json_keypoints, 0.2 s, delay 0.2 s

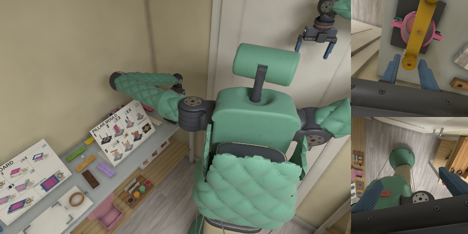R 347 -235 782, 0 0 -100, 0 -100 0, 110. L 716 456 134, -1 -1 -100, 39 92 -1, 36. Base. Camera -651 135 1289, 70 18 -69, 21 -98 -4
{"right": {"points": [347.6, -234.8, 902.2, 347.4, -169.9, 782.2, 347.5, -299.9, 782.2]}, "left": {"points": [716.8, 457.2, 253.7, 727.1, 482.1, 133.4, 704.9, 430.4, 133.9]}, "base": [0.0, 0.0, 0.000]}

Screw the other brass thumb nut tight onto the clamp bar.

{"right": {"points": [347.6, -234.9, 902.1, 347.3, -169.9, 782.2, 347.4, -299.9, 782.1]}, "left": {"points": [717.5, 455.7, 254.0, 720.1, 464.9, 134.0, 712.3, 446.3, 134.0]}}
